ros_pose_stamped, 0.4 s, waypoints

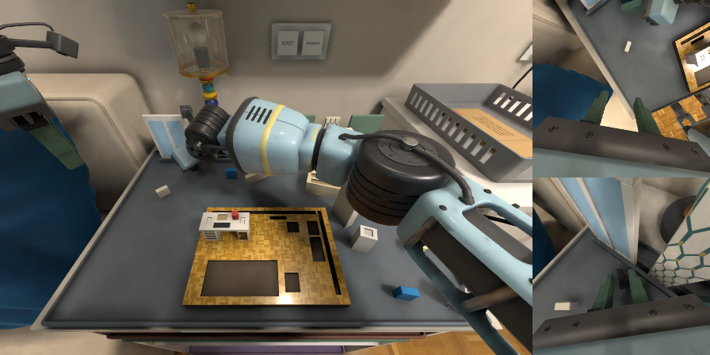R 636 210 33, 42 49 -76, 76 -65 0, 25. L 473 323 196, 1 -1 -100, -68 -74 0, 45. Base. Head 0 45. Camera 223 0 389, 71 0 -71, 0 -100 0
right_pose: {position: {x: 0.6362, y: 0.2101, z: 0.0331}, orientation: {x: -0.853, y: -0.394, z: -0.312, w: 0.143}}
right_gripper: {position: 0.0255}
left_pose: {position: {x: 0.4727, y: 0.3232, z: 0.1959}, orientation: {x: 0.932, y: -0.363, z: 0.007, w: 0.002}}
left_gripper: {position: 0.0455}
base: {forward: 0.0000, left: 0.0000, turn_left: 0.000}
head: {pan: 0.000, tilt: 0.787}

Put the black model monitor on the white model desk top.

right_pose: {position: {x: 0.6367, y: 0.2101, z: 0.0342}, orientation: {x: -0.854, y: -0.389, z: -0.314, w: 0.141}}
right_gripper: {position: 0.0075}
left_pose: {position: {x: 0.4733, y: 0.3231, z: 0.1960}, orientation: {x: 0.932, y: -0.363, z: 0.007, w: 0.002}}
base: {forward: -0.0003, left: 0.0000, turn_left: 0.000}
head: {pan: 0.000, tilt: 0.776}
